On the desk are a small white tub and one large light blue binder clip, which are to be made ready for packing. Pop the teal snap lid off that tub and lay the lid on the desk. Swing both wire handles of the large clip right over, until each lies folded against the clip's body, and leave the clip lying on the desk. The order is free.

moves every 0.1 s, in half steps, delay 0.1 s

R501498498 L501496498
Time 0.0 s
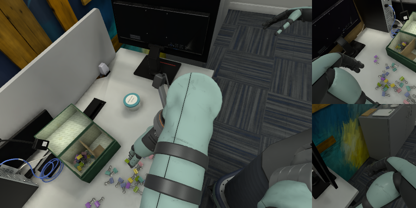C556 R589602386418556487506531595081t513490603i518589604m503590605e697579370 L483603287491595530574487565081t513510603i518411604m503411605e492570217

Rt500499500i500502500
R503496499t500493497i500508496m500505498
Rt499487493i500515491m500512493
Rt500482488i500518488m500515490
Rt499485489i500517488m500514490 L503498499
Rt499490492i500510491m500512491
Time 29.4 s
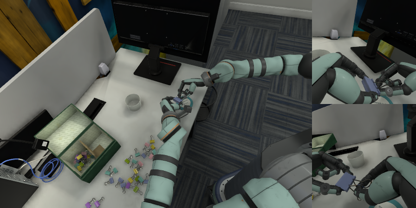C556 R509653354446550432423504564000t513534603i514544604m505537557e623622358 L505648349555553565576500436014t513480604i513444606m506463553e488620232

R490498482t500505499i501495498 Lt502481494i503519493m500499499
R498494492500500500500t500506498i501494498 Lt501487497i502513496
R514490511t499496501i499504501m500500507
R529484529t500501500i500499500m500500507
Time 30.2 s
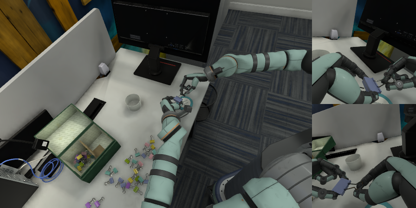C556 R513648358446550432423504564000t513534604i514544604m505536562e627619362 L505648349555553565576500436015t513480604i513444605m506462552e488620232

R492478486t501507498i501493498
R490482485t500504499i500496499m500500497
R491484483t500498501i499502501m500500503
R491486480t500503499i500497499m500500502
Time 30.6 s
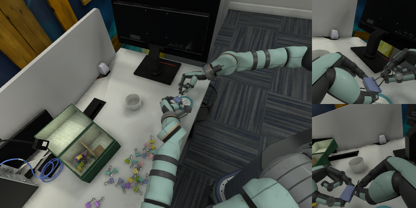C556 R510644355446550432423504564000t513534604i514544605m506536559e625616362 L505648349555553565577500436015t513480604i513444605m506462552e488620232

R489488479t501506498i501494498m500500499
R488490481t501506498i501495498
R499488495t500501499i500499499m500500498
R514484511t500494500i499507500m500500502
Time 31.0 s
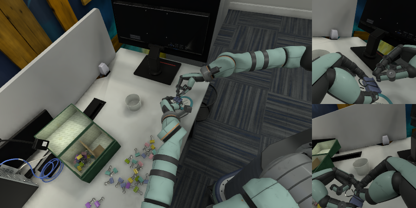C556 R508642353446550432423504564000t513534603i514543605m506537558e623615362 L505648349555553565576500436015t513480604i513444605m506462552e488620232

R529480529t500489501i499512501m500500504
R539478540
R536482538
R526486527
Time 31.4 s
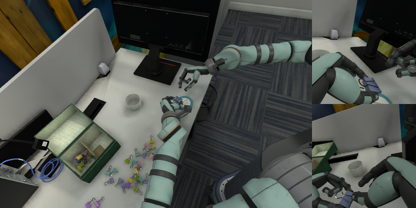C556 R514639360446550432423504564008t512525604i513554606m506537562e629614366 L505648349555553565576500436015t513480604i513444605m506462552e488620232

R515490514t500498500
hold
Lt502486496
hold
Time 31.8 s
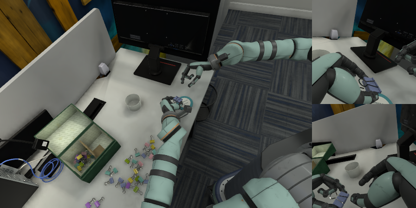C556 R516638362446550432423504564010t513523604i513555606m506537562e631613367 L505648349555553565577500436014t513480604i513444605m506462552e488620232

Rt500498500i499502500 L502496497500496500500t502488497i502512497
R504498498t500492500i499508500 L499502490497486501500t501490498i501509498
R504500498t500487500i500513500 L494508483493474500500t501492498i501508498
R503500499t500483500i500517499 L492508479493466500500t501493499i501507499m500501501
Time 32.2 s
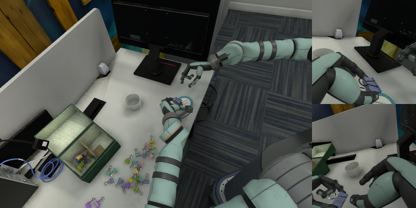C556 R516638362446550432423504564016t512519604i512559606m506537562e631614367 L504649347550554568581499442015t514480604i512444605m506462552e489623231

R501500498t500481500i500518499 L491508480493466500500
R502502497t500481500i500519499 L491510480490466501500e531546502
R504502498t500483499i500516499 L491510480490466501500t500495499i501506499m500500501e528542507
R504502498i500511499 L491510480493466500500t500494499
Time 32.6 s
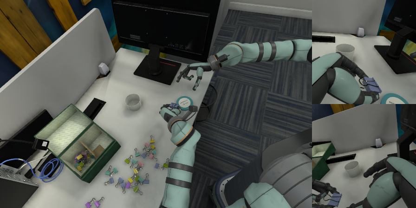C556 R516640362446550432423504564053t512495605i512585605m506537562e631614366 L500653343528560575595495468015t514480604i513443606m506463553e499637229

R503502499 L492510481493466500500t500493499i501507498
R503500499 L492508481492466502500i501508498
R502500497 L492508479492466502500t501492498
R502500497 L491510480491466499500t501491498i501509498e536540526
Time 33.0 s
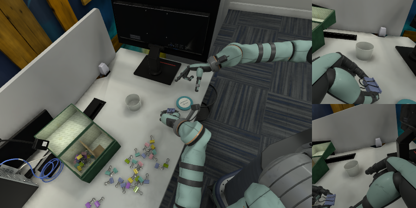C556 R516641363446550432423504564059t512490603i512587604m506537562e630615366 L497655339508564576600495494015t513481605i513444606m506462554e508648233

R504500498 L491510483491466499500i501508498m500500499
L491510483492466502500
L491510480492466502500e559548538
L490510482490466501500e568548543
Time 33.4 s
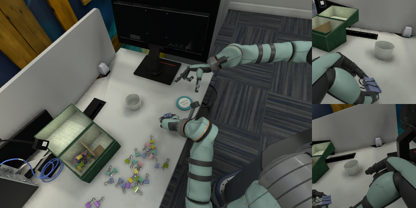C556 R516641362446550432423504564059t512490603i512587604m506537562e630615366 L494659334489569572598495520015t513480604i513444606m506462553e519657239

L491510483491466499500e566542546
L491508483493466500500e566534546
L490510482492466502500e566530549
L490510482490466501500
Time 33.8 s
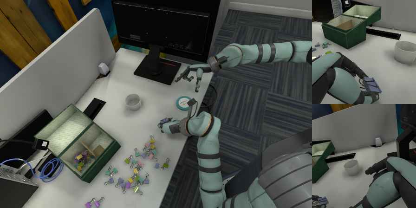C556 R516641362446550432423504564059t512490603i512587604m506537562e630615366 L491662330472573562589497545015t513480604i513444606m506462553e534665249

L490510482490466501500
L490510485493468500500
L492512486493470500500
L494516487495476501500t501494499i501506499
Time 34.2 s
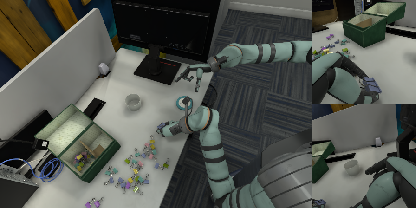C556 R516641363446550432423504564059t512490603i512587604m506537562e630615366 L488665327458577549576500565015t513480604i513444606m506462553e543668258

L498518492496484502500t500496499i500504499m500500502
L500520496m500500503
L499518497500498500500t500497499i500503499m500500502
L501512498t500499500i500501500m500500499e491498495
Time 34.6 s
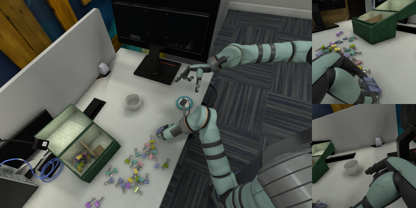C556 R516641362446550432423504564059t512490603i512587604m506537562e630615366 L487670325454577544571502571015t513481604i512443606m506463555e545668258

L503504499t501500500i501500500
Lt500501500i500499500m500500498
L500502500t500502500i500498500
Lt499503500i500497500
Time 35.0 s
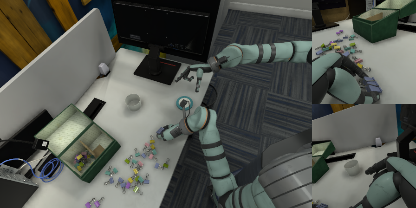C556 R516641362446550432423504564059t512490603i512587604m506537562e630615366 L487670325454577544571502571017t515482604i513443605m506463553e544668257

Lt499506500i500491500m500500501
Lt498513500i500484500m500501505
Lt497516500i499482500m500502506
Lt496515500i498484499m500501506
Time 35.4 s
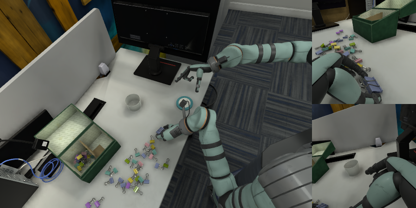C556 R516641362446550432423504564059t512490603i512587604m506537562e630615366 L487670325454577544570502571030t515490604i514431606m506464557e544668257

Lt495512499m499500505
L502498501
L503482499t497500500i500501500
L504464498t497496501i500504501
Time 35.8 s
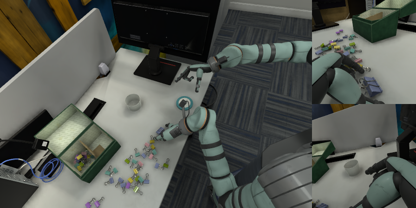C556 R516641362446550432423504564059t512490603i512587604m506537562e630615366 L487669325454577544571501571044t512500604i512422604m505464562e544668258

L510458492t500498501i501501501
L518460485t500507500i500493500m500500501
L525464478t501514499i501487499
L527466474i500488498e515502498
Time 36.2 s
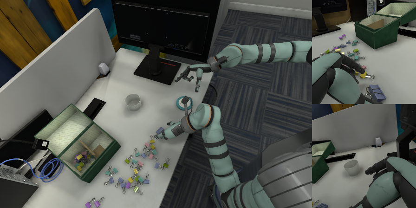C556 R516641362446550432423504564059t512490603i512587604m506537562e630615366 L490661322454577544571501571050t512503605i512417605m505464562e548668260

L527468474e514502497
L524472475t500503499
L516482484
Li500498499
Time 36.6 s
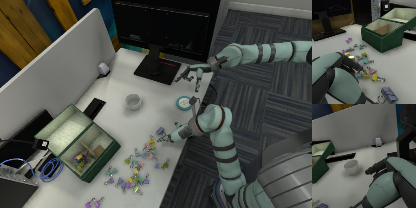C556 R516641362446550432423504564059t512490603i512587604m506537562e630615366 L495656318454577544571501571059t513510603i513413605m505464562e551668259

L501496498
hold
hold
hold
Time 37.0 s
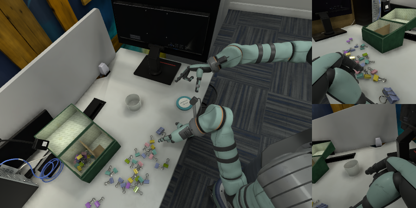C556 R516641363446550432423504564059t512490603i512587604m506537562e630615366 L495656317454577544571501571059t513511603i513415605m505464563e551668259

hold
hold
hold
hold
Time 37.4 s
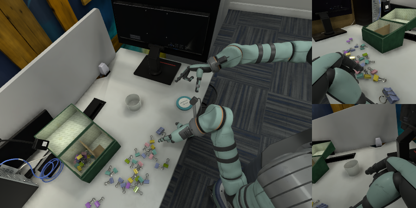C556 R516641362446550432423504564059t512490603i512587604m506537562e630615366 L495656317454577544571501571059t513511603i513415605m505464563e551668259

hold
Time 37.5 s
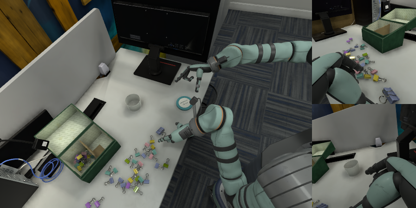C556 R516641362446550432423504564059t512490603i512587604m506537562e630615366 L495656317454577544571501571059t513511603i513415605m505464563e551668259

hold
hold
hold
hold
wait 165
done
